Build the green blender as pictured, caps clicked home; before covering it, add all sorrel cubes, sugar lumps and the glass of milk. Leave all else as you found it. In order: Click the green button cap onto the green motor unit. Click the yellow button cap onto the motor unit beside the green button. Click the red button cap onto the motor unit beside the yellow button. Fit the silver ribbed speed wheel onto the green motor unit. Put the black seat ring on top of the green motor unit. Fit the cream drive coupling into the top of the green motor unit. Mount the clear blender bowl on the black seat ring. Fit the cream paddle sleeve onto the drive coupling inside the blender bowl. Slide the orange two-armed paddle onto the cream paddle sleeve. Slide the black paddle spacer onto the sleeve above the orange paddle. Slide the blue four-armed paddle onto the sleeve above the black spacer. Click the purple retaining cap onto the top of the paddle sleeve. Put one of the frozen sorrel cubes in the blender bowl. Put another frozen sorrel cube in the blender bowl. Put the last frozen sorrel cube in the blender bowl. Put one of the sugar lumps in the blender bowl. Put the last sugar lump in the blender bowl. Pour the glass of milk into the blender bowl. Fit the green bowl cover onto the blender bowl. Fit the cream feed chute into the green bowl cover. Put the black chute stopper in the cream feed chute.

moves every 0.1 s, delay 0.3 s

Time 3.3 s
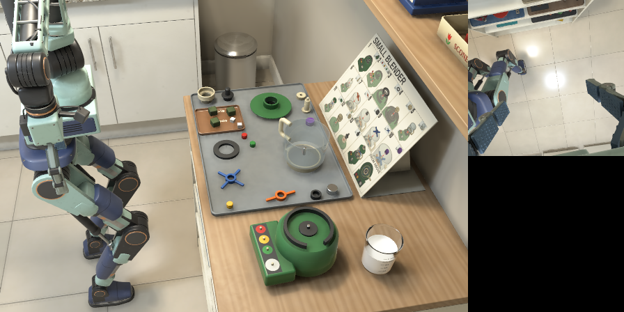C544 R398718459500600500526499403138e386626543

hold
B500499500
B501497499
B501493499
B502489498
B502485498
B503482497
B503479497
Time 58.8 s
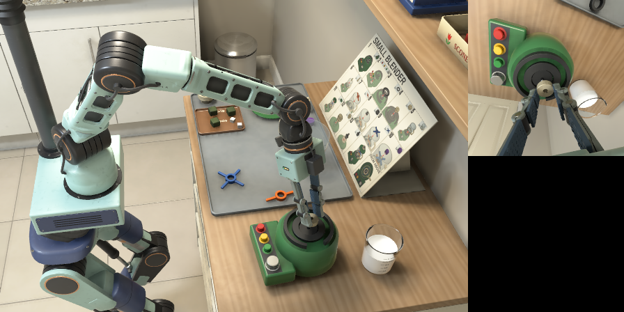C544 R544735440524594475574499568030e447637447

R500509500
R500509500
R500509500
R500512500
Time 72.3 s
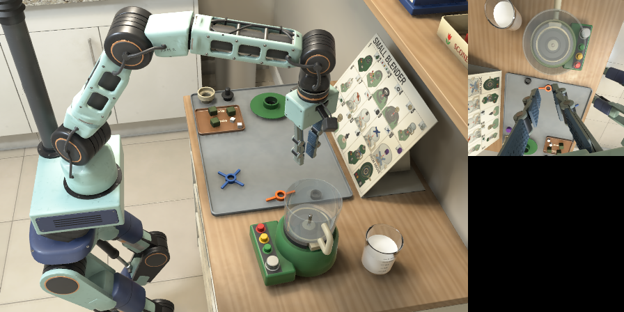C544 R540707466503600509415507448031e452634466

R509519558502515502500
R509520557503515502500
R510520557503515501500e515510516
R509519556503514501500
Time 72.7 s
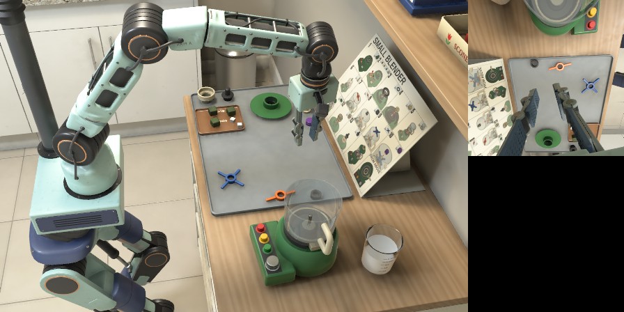C544 R544716491502599512405506468031e458637475

R509519556503514500500
R509520559504515500500
R509520557504515500500
R509520557504515500500
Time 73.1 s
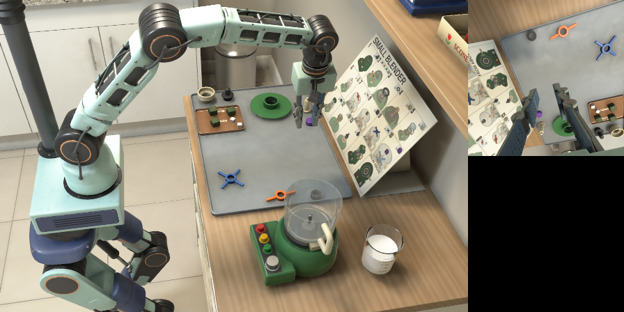C544 R548724516502599515401504490031e465643483

R509520557503515500500
R509520558503515500500
R509519557503514500500
R509519555504514500500
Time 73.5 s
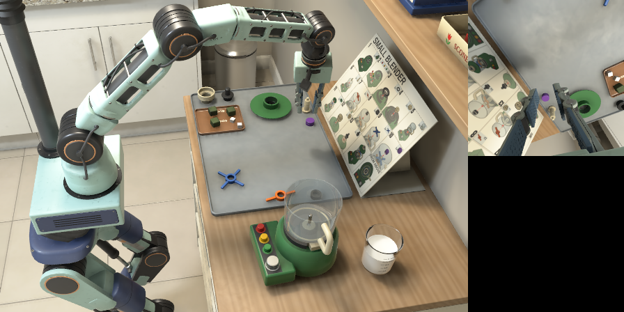C544 R552733542505598519401503513031e471650496

R509518551504514499500
R507516541503511499500
R505512527502507499500
R503508513
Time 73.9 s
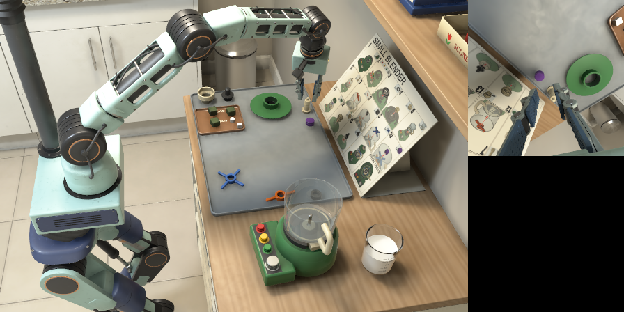C544 R556742567509597523406501534031e475662510

R501505504
R501503500500500500500
hold
hold
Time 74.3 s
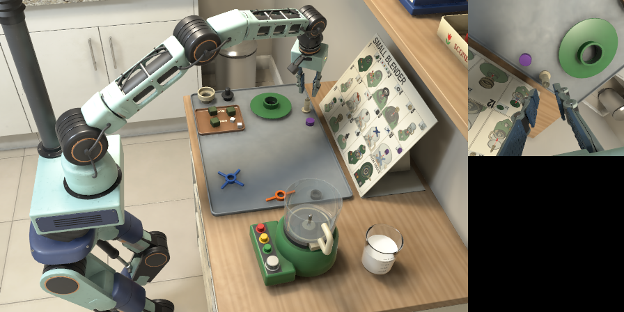C544 R558746577511596524409500542031e476667515

hold
R500508500e503503497
R501518502500499500500
R502524504
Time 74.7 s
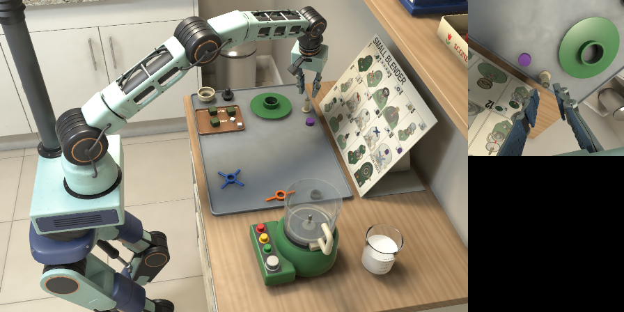C544 R558747577511597524409500542031e477667515

R502523506
R501519504
R501513502
hold
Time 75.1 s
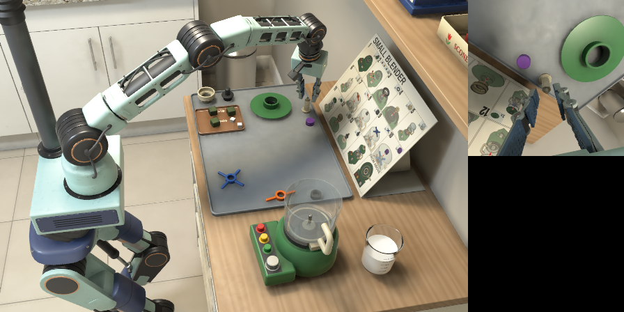C544 R559755578511597524409500542031e479672516

hold
R500500500
R500500500500500500469
hold
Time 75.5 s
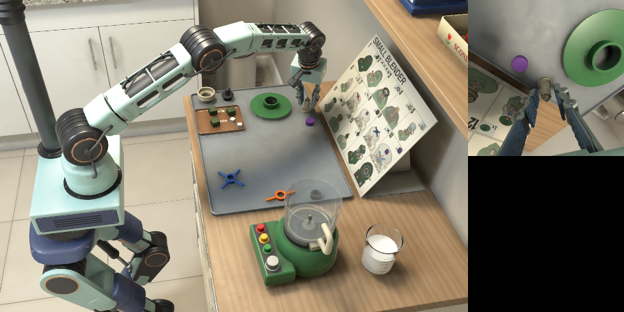C544 R559759579511597524409500541031e480673516

hold
hold
hold
hold
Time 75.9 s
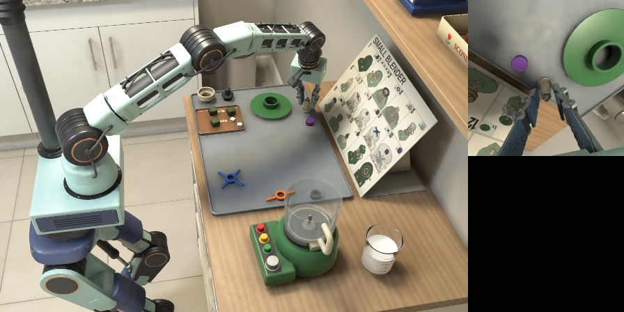C544 R559759579511597524409500541019e480674516

hold
hold
hold
hold
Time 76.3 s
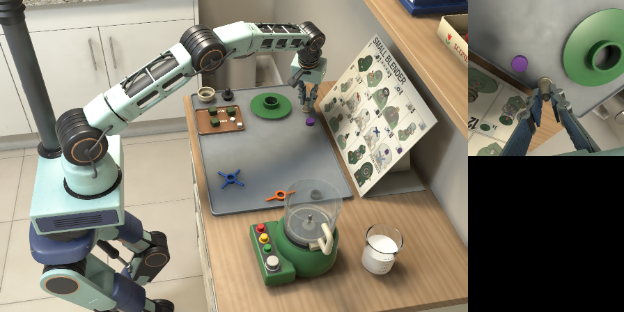C544 R559759579511597524409500541016e480674516

R500492494
R499483485
R497474469
R495471456
R494470448
R494470447
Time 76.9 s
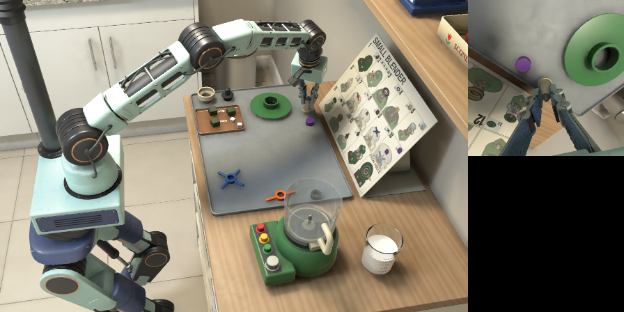C544 R559755575511596524409501541016e478666511

R494469445
R494469445
R494470443e484477468
R494470442
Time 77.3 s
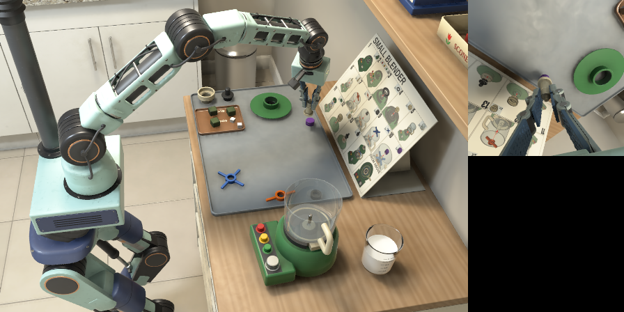C544 R556741552512596524409501542016e471651497

R494472442
R494474443
R494474442
R494475441500501501500
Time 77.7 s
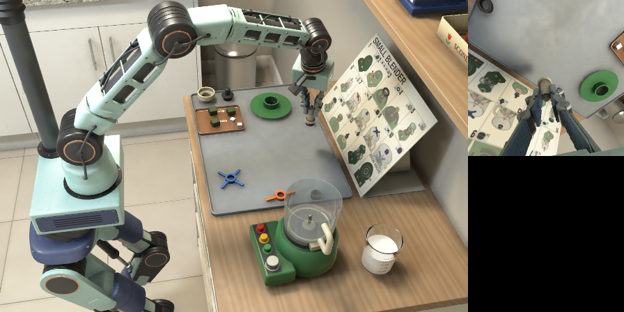C544 R553728527512596524409501542016e463641484

R494478442
R495479440
R494480440
R494481440
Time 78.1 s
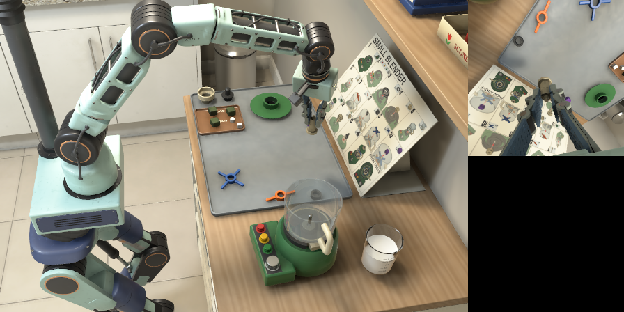C544 R550717502511596524409500542016e456636475

R494483440
R494484439e498503477
R494484438
R494486439
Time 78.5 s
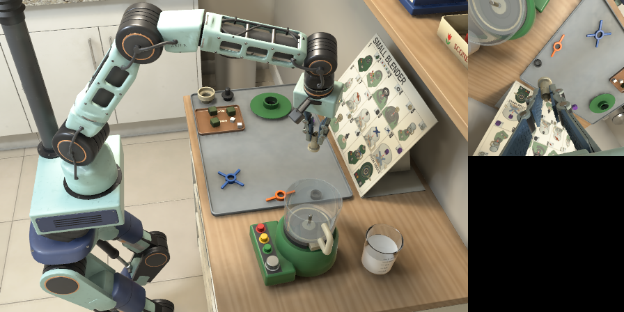C544 R548709475511596524409500542016e453635467

R494496448
R495508458
R497521475
R499530489
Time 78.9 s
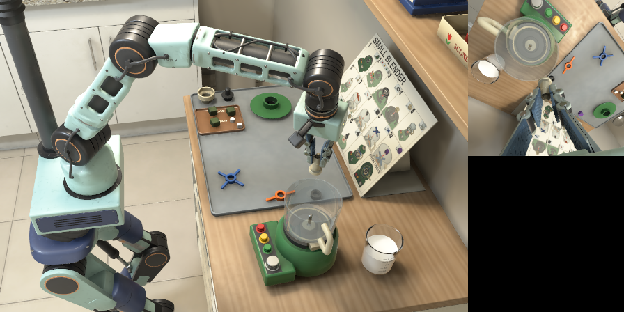C544 R545702449511597524409500542016e454638457

R500533497
R500530499
R500520500
R500510501
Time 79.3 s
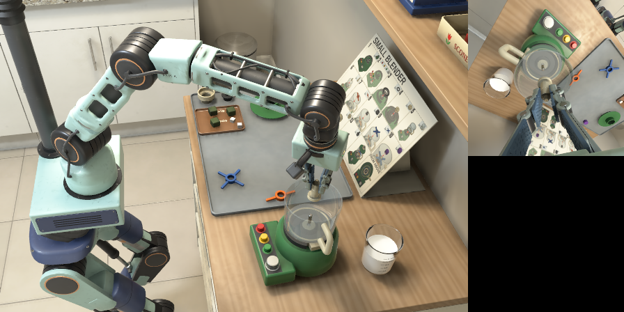C544 R544712439511597524409500542016e455640454

R500503501
R500501500
hold
hold
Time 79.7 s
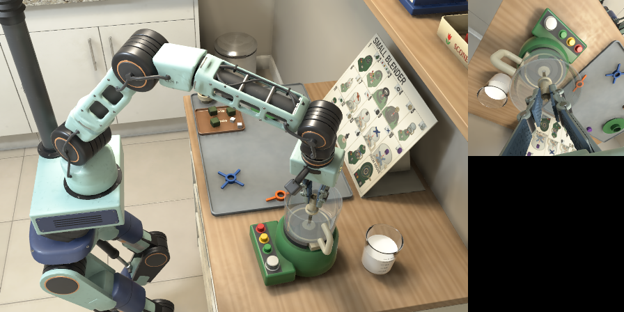C544 R544720439511597523409500542016e456640454

R499504500
R499508500501499499500
R499508500
R500506500
R500506501
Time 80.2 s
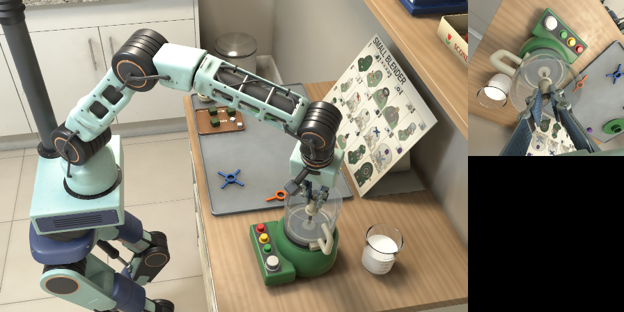C544 R543721439511597523409500542016e455640454

R500506500
hold
hold
R500500500
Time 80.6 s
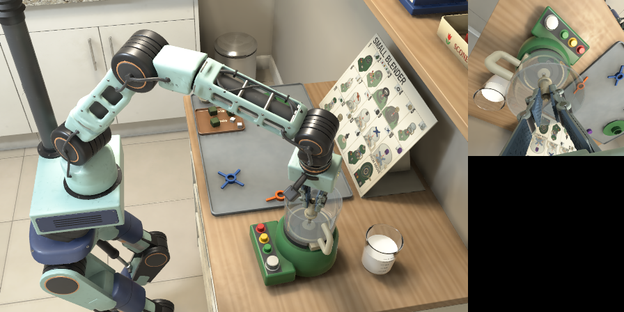C544 R543724439511596524409500541016e456640453

hold
R500501500
R500507500
R500513500
R500513500
R500510500500500500510
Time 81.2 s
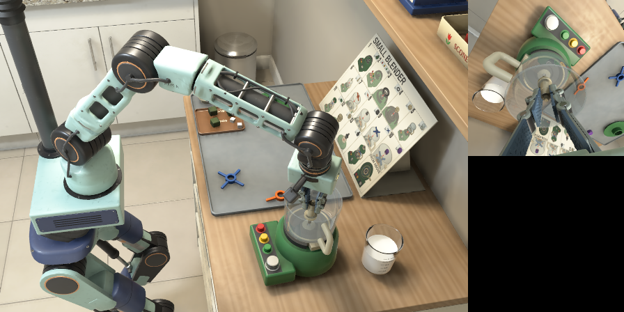C544 R543725439512596524409501541016e456641453

R500506500500500500508
hold
hold
R500498501
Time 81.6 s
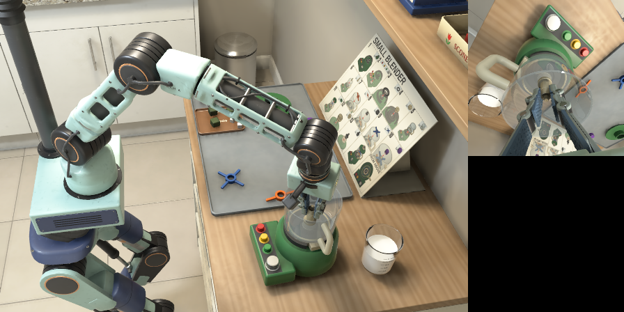C544 R543730439511596524409500541022e457641453

R500489501
R499477502
R497464509498502501500
R495457520496503502500
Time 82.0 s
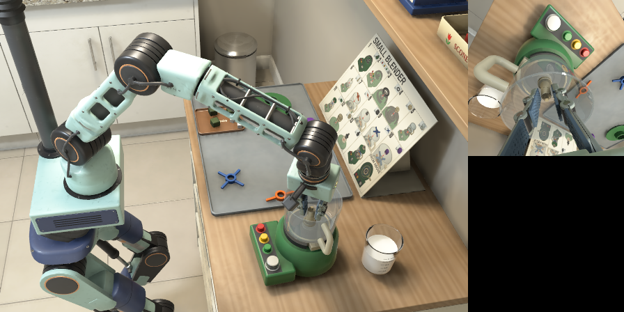C544 R543730439511596524409500541025e456641453

R492463536493505504500
R489475549491508506500
R488497554490508507500e490489529
R487515554490508507515e495493525
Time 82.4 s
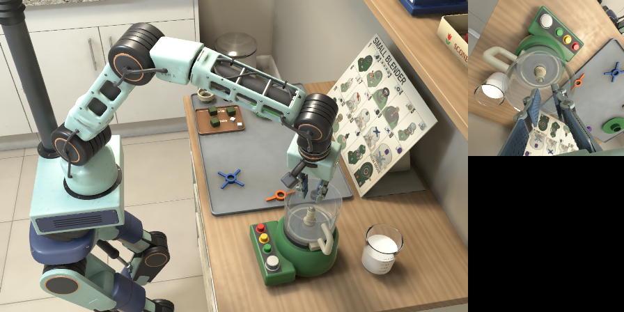C544 R542714445510597520411501545025e451635461

R489532548491508506500
R490541542492507505500
R491546536493506505500
R492546530494505505500
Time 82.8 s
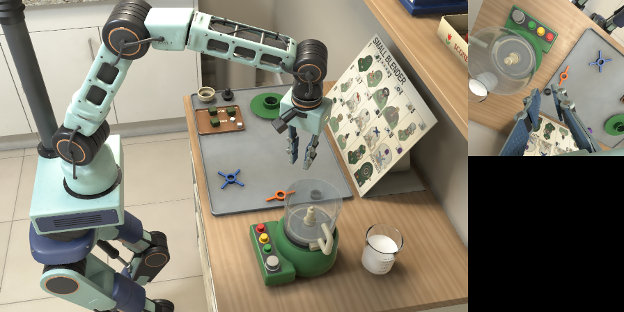C544 R537715468503600504417500555028e449632473

R495540520496503503500
R496537514
R498534507500501500500
R499534503
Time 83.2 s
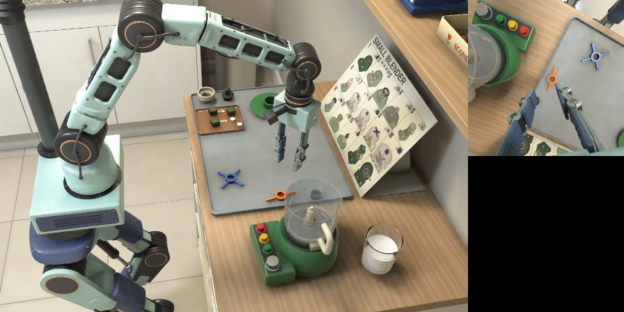C544 R533734483495600494422500562040e455636480

R500531501
R500528500
R500518500e507506496
R500510500
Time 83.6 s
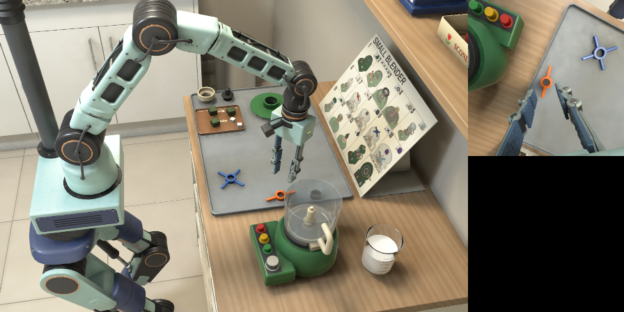C544 R532750486494600493423500563040e461639481

hold
hold
R500500500
hold
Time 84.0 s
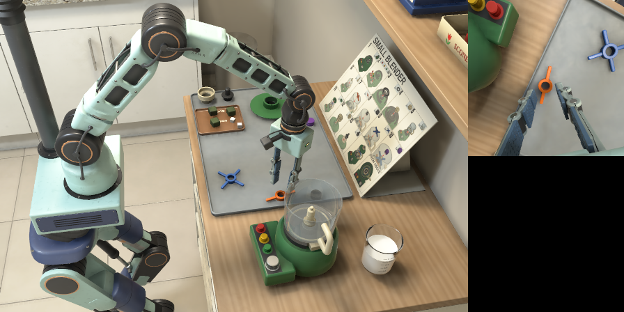C544 R532757486495600493422500563040e463641480

R500501500
R500506499
R499513498
R498517498
R499517498
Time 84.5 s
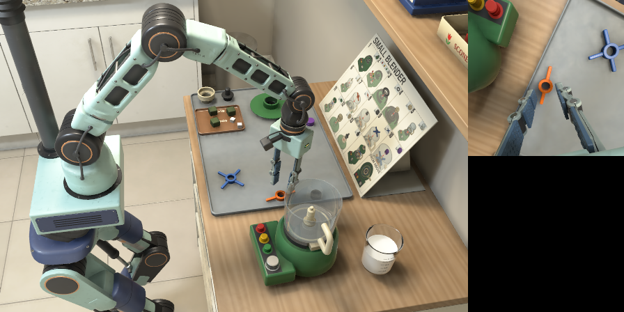C544 R532758486495600493422500563040e463641480

R499514499
R500510500
R500504500
R500501500
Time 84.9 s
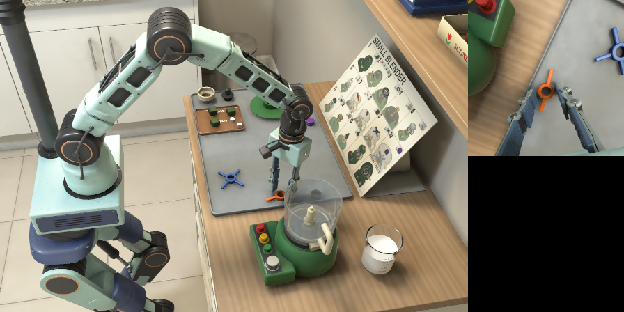C544 R532765485495600493422500563040e466644480

R500500500500500500461
hold
hold
hold
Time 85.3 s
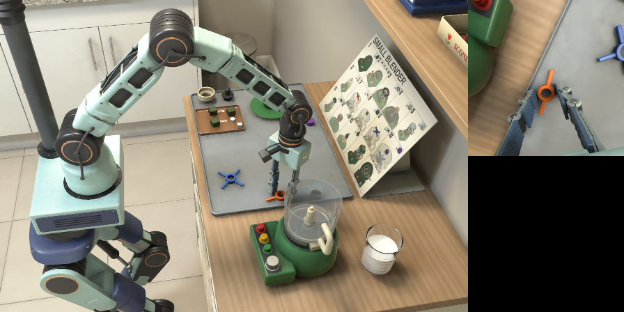C544 R532766485495600493422500563040e466644481

hold
hold
hold
hold
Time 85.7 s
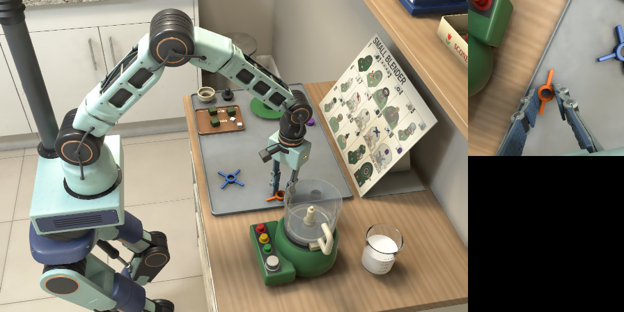C544 R532766485495600493422500563031e466644481

R500487500
R500471500
R500455500
R500446500
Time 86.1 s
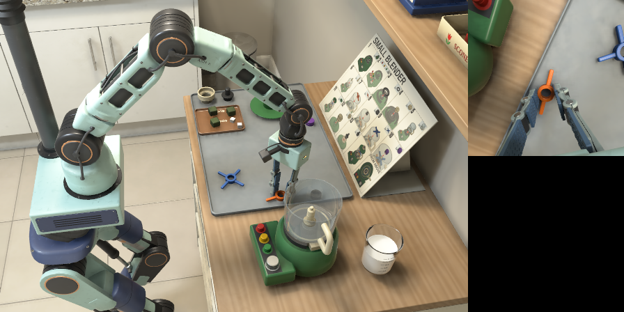C544 R532764485495600493422500563031e465643481

R500440500
R501438499
R502444495500499501500
R503452489500497501500
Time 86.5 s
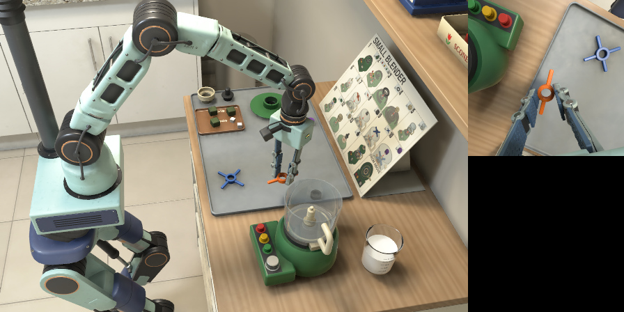C544 R532741485495600493422500563031e456636481

R505462483500487501500
R506472479500477500500e497498488
R507479475500473500500
R507481471500472500500
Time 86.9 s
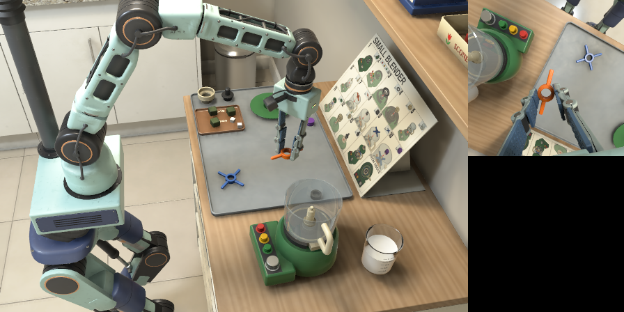C544 R533719481495600493417500556031e451633479

R508484470500472500500
R508488470500472500500
R508492469500471500500
R508496468500471500500
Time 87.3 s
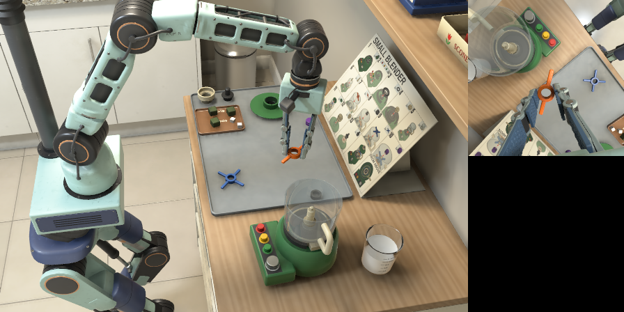C544 R536711469499600492401500517031e450633474

R508500469500472500500
R508504470500472500500
R508506471500472500500
R507508474500473500500
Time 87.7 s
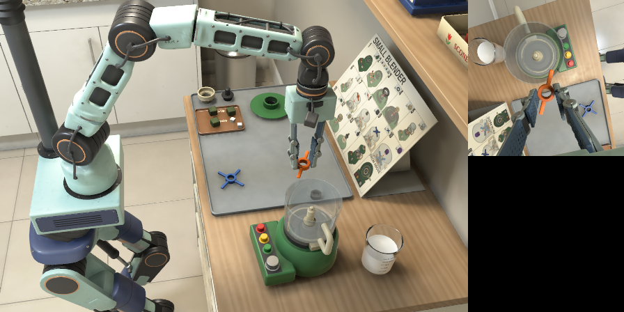C544 R539708455502600492403500474031e451634468

R506510477499477499500
R504513481500482499500
R502519488500490500500
R502523494
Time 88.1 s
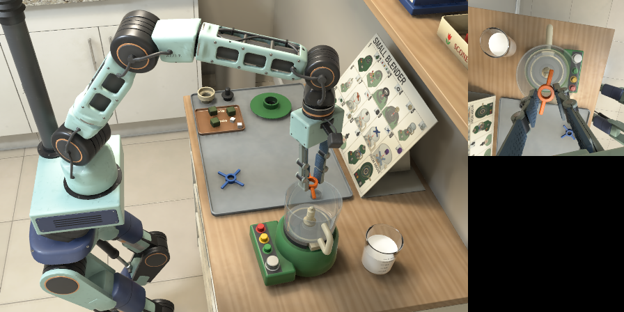C544 R543712443505600493421500439031e453636462

R501518498
R500510499
R499504500
hold
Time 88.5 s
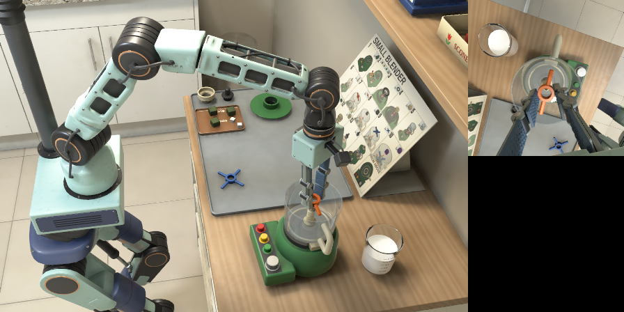C544 R543720440505600493427499432031e455638460

hold
hold
R501504500
R501509500
R501511500501500500500
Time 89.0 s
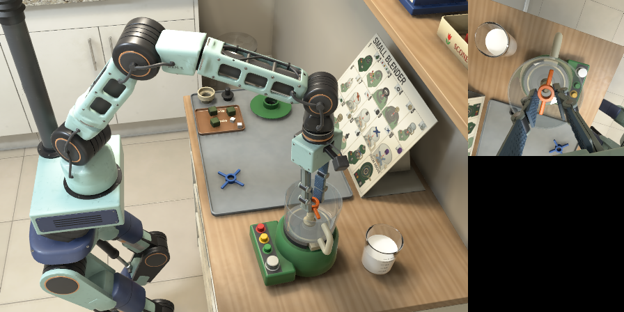C544 R543721440506600493427500432031e454638460

R500509500
R500507500
R500506500
hold
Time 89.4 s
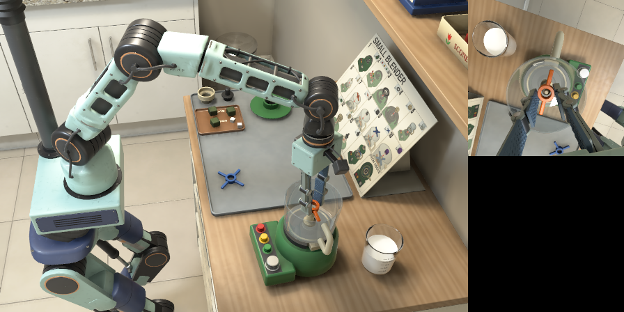C544 R544725440506600494427500432031e455638459

hold
hold
hold
R500506500
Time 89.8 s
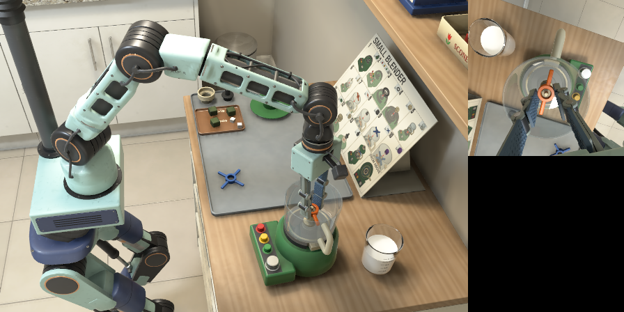C544 R544727440506600494427500432031e456639459

R500511500
R500514500e502502495
R500514500e502503495
R499512500
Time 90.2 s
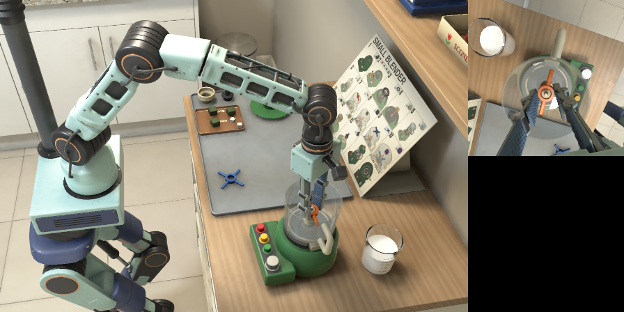C544 R544729440506600494427500432031e456639459

R500508500500500500510
R500504500500500500506
hold
hold
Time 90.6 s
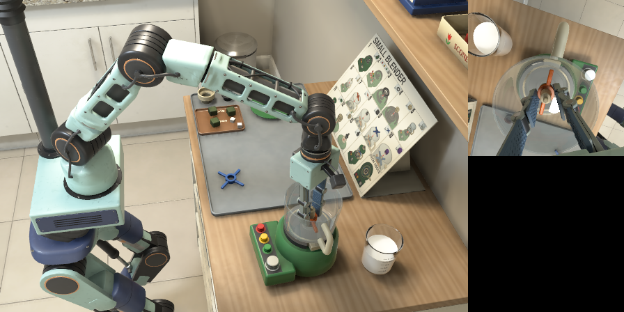C544 R544734440506600494427500432032e457640457

R500498500
R500488500
R500476501
R501462504
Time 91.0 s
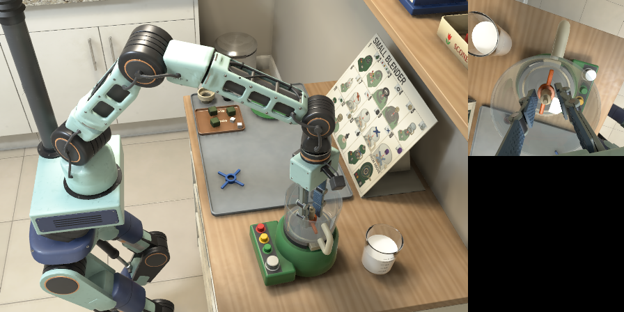C544 R544734440506600494427500432037e457640457

R503453510500501500500
R507453523500507501500
R511459537501514502500
R514476549502517502500
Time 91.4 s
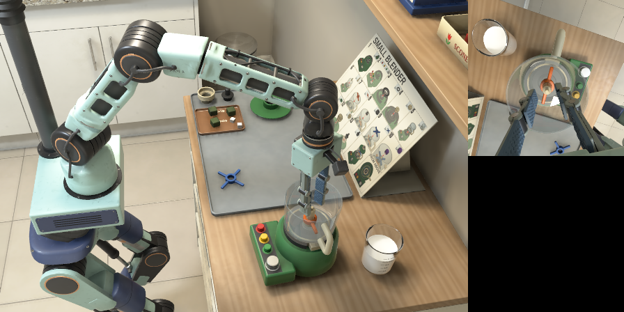C544 R544719442506600494426500433037e455638460

R515494554503518502506
R515515552503518502500
R513532547502516501500
R511542541502514501500
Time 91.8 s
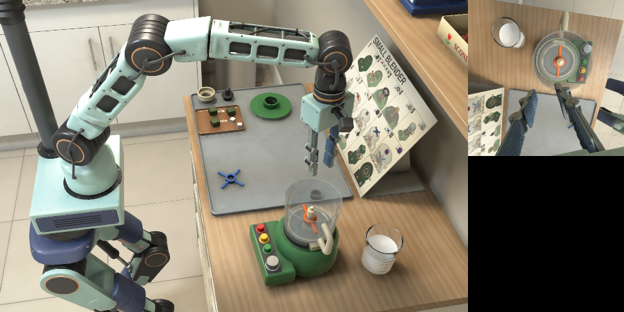C544 R549707461502600496412500452039e461640468

R509545537502513500500e515512508
R507544526502509500500e512511504
R505538517502506500500
R502534510
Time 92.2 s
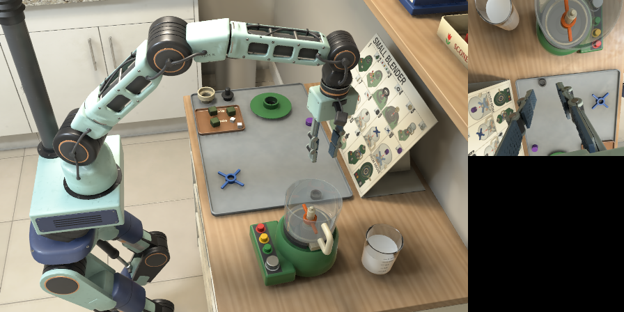C544 R555724480500600499404499473043e468646474

R501534505
R500534502
R500533501
R500531500
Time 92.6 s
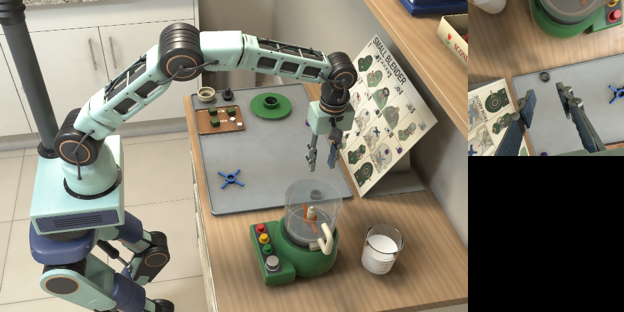C544 R556740485499600500402499478043e472650475

R500527499
R500519500
R500510500
hold
